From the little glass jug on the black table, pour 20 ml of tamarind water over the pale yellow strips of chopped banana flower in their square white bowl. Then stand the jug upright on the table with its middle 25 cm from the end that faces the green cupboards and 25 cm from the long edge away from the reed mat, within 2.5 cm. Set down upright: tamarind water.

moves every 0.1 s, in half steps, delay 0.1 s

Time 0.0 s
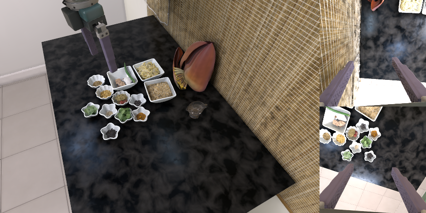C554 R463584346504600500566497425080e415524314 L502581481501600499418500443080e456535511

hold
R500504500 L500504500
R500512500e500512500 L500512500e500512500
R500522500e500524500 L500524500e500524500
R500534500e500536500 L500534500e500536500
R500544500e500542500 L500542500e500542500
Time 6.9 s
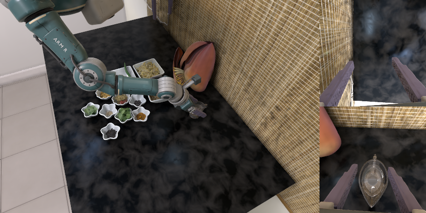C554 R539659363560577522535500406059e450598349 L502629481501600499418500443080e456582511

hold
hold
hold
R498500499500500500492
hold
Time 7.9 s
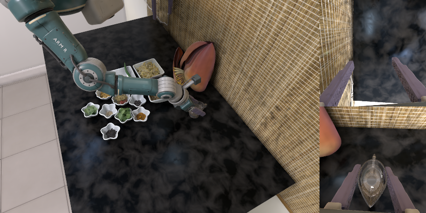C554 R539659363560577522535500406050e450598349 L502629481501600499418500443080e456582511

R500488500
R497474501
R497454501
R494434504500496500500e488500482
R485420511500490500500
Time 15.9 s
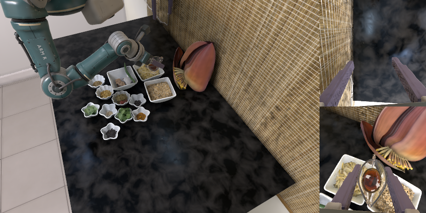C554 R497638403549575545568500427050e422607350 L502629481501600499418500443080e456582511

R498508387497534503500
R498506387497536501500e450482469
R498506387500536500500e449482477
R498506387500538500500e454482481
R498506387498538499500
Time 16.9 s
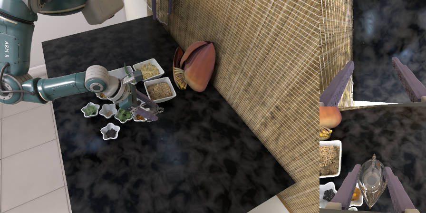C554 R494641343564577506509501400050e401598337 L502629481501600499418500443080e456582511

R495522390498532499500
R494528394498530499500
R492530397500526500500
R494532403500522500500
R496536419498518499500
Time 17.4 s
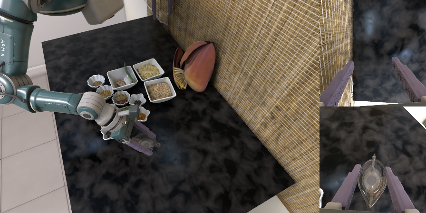C554 R492648315563577489482501402050e400596335 L502629481501600499418500443080e456582511

R497538438497512501500
R497540464499506502500
R499538482
R500528496
R500518500
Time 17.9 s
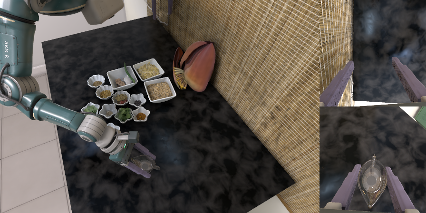C554 R492658303562577484474500403050e405597334 L502629481501600499418500443080e456582511

R500508500
hold
hold
R500500500
R500500500500500500530
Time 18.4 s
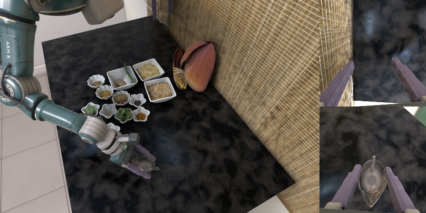C554 R492659303562577484474500403050e406597334 L502629481501600499418500443080e456582511

hold
hold
hold
hold
hold
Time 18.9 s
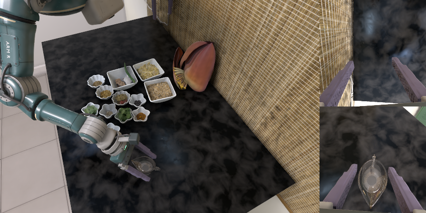C554 R492659303562577484474500403069e406597334 L502629481501600499418500443080e456582511

hold
hold
R497498501
R490490503
R481476505
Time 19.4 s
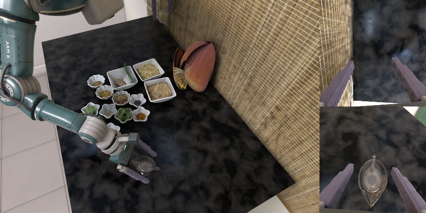C554 R491659303562577484474500403080e406597334 L502629481501600499418500443080e456582511

R471460508
R462444508
R457434511
R459436509
R468448509
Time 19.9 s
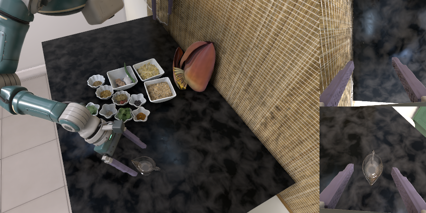C554 R482646305562577483474500403080e395592334 L502629481500600499418500443080e456582511

R481466505
R492484503
hold
R500500500
hold
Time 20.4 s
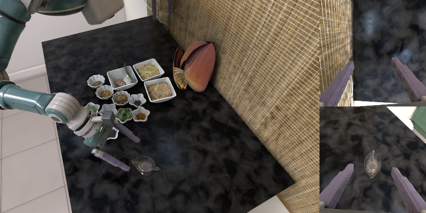C554 R479639307562577484474500403080e389589334 L502629481501600499418500443080e456582511

hold
hold
hold
hold
hold
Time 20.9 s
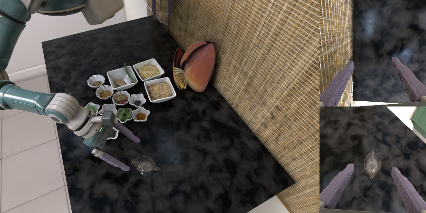C554 R478639306562577484474500403080e389589334 L502629481501600499418500443080e456582511

hold
hold
hold
hold
hold
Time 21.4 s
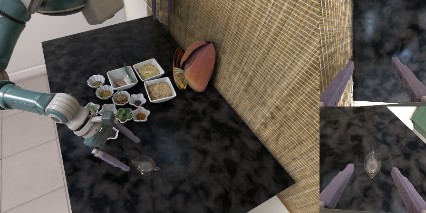C554 R479639306562577484474500403080e389589334 L502629481501600499418500443080e456582511

hold
hold
hold
hold
hold
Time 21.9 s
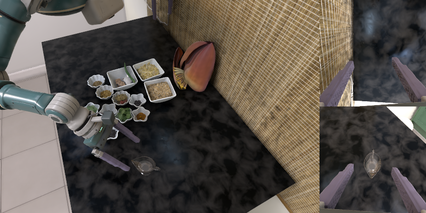C554 R479639306562577484474500403080e389589334 L502629481501600499418500443080e456582511

hold
hold
hold
hold
hold
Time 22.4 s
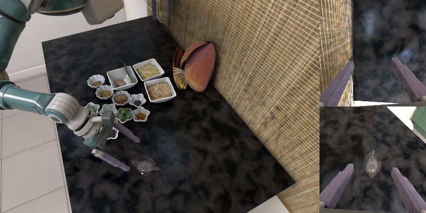C554 R478639306562577484474500403080e389589334 L502629481501600499418500443080e456582511

hold
hold
hold
hold
hold
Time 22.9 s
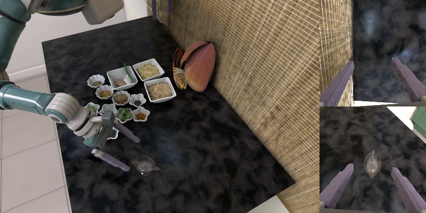C554 R478639306562577484474500403080e389589334 L502629481501600499418500443080e456582511

hold
hold
hold
hold
hold
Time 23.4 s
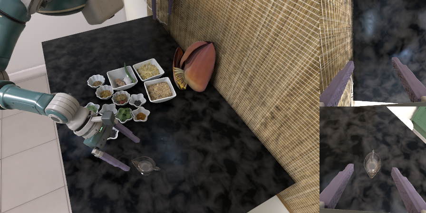C554 R478639306562577484474500403080e389589334 L502629481501600499418500443080e456582511

hold
hold
hold
hold
hold
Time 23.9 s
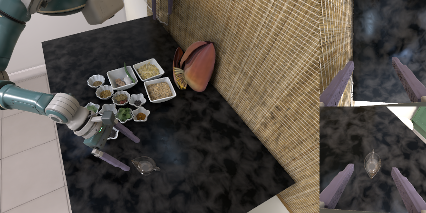C554 R478639306562577484474500403080e389589334 L502629481501600499418500443080e456582511

hold
hold
hold
hold
hold
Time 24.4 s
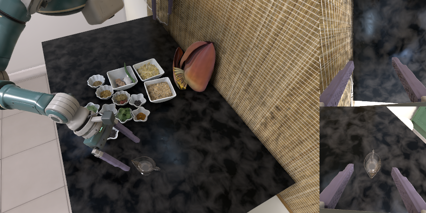C554 R478639306562577484474500403080e389589334 L502629481501600499418500443080e456582511

hold
hold
hold
hold
hold
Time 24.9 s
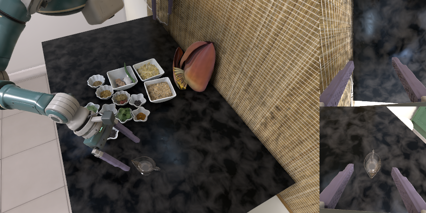C554 R478639306562577484474500403080e389589334 L502629481501600499418500443080e456582511

hold
hold
hold
hold
hold
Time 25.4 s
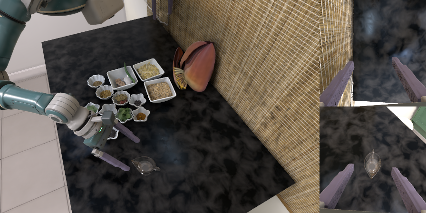C554 R478639306562577484474500403080e389589334 L502629481501600499418500443080e456582511

hold
hold
hold
hold
hold
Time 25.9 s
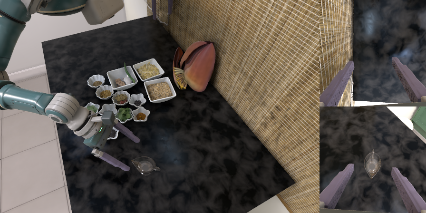C554 R478639306562577484474500403080e389589334 L502629481501600499418500443080e456582511

hold
hold
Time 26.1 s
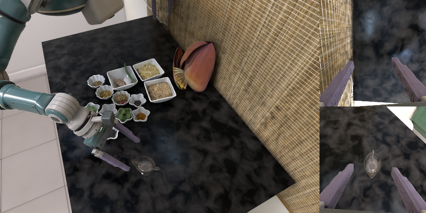C554 R478639306562577484474500403080e389589334 L502629481501600499418500443080e456582511

hold
hold
hold
hold
hold
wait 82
done
